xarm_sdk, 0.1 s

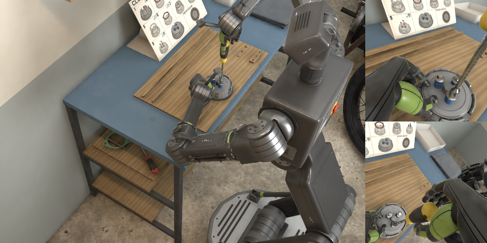R 406 -209 272, 1 0 -100, 39 -92 1, 44, tips 15 17 124, 21 76 126, 4 76 125, -13 77 121, -28 80 109. L 442 -182 56, -21 -62 -76, -94 33 -1, 10, tips 19 -28 124, 17 -63 125, 7 -44 73, -10 -41 65, -21 -39 59. Base. Camera -167 980 1434, 34 -53 -78, -84 -55 1
right.set_servo_cartesian([406.3, -208.9, 271.8, 179.6, -0.3, 23.2])
right.set_gripper_position(390)
right.move_thumb(15.3, 17.3, 124.4)
right.move_index(20.8, 76.4, 125.8)
right.move_middle(4.3, 76.2, 125.2)
right.move_ring(-12.8, 77.2, 121.5)
right.move_little(-27.6, 79.5, 109.1)
left.set_servo_cartesian([441.7, -182.2, 56.4, -179.5, -40.7, -109.8])
left.set_gripper_position(89)
left.move_thumb(18.8, -28.3, 124.2)
left.move_index(16.9, -63.1, 124.6)
left.move_middle(6.6, -43.7, 72.5)
left.move_ring(-9.5, -40.7, 65.1)
left.move_little(-21.3, -39.5, 58.6)
base.move(0.0, 0.0, 0.0)

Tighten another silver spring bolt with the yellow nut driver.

right.set_servo_cartesian([406.1, -209.5, 271.7, 179.7, -0.2, 48.4])
right.set_gripper_position(407)
right.move_thumb(15.4, 16.1, 124.4)
right.move_index(20.8, 77.2, 125.7)
right.move_middle(4.3, 76.9, 125.2)
right.move_ring(-12.8, 78.1, 121.4)
right.move_little(-27.6, 80.3, 109.0)
left.set_servo_cartesian([440.6, -179.5, 46.5, -180.5, -39.7, -108.9])
left.set_gripper_position(115)
left.move_thumb(15.6, -27.1, 124.4)
left.move_index(15.5, -66.3, 125.5)
left.move_middle(6.6, -43.7, 72.3)
left.move_ring(-9.6, -40.8, 64.3)
left.move_little(-21.3, -39.4, 58.3)
base.move(0.0, -0.1, 0.0)
